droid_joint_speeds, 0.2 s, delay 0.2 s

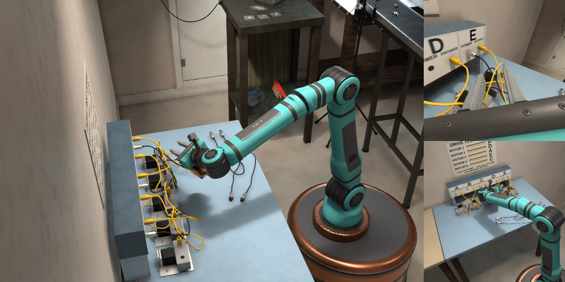R joints -13 7 101 -82 75 -94, 792 -54 195, 40 -89 -21, -83 -45 33, 32. Base. Camera 1071 1379 1283, -22 -77 -59, -95 31 -4

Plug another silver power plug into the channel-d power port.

[0.11, -0.12, 0.04, 0.25, -0.06, 1.01, 0.71, 0.000, 0.000, 0.00]
